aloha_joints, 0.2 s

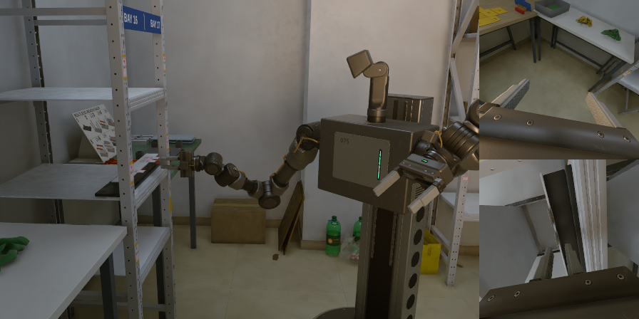R joints -3 35 31 117 12 -48 -67, 477 -707 931, 71 -70 0, 0 0 -100, 24. L joints 1 121 17 142 -35 -9 -40, 466 327 1053, 77 -28 -58, -34 -94 0, 110. Torso joints 575. Base. Camera 1327 806 1380, -62 -74 -25, -77 64 0
[0.018, 2.117, 0.305, 2.484, -0.617, -0.151, -0.690, 1.00, -0.051, 0.613, 0.543, 2.036, 0.213, -0.840, -1.177, 0.21, 0.575, 0.000, 0.000, 0.000]

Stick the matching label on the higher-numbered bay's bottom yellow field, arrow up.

[0.018, 2.118, 0.305, 2.484, -0.617, -0.151, -0.689, 1.00, -0.056, 0.631, 0.561, 2.029, 0.182, -0.845, -1.142, 0.21, 0.575, 0.000, 0.000, 0.000]
